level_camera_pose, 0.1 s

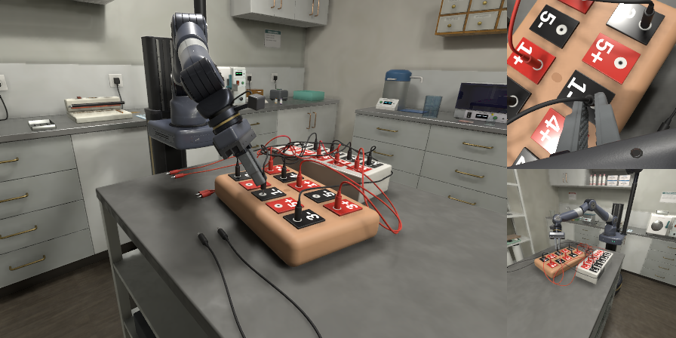R 16 219 558, 51 85 -12, -22 -1 -97, 11. Base. Camera 1170, 1 34 94, 100 -2 0
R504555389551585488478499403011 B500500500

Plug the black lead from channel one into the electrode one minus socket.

R504557389551585488478499403001
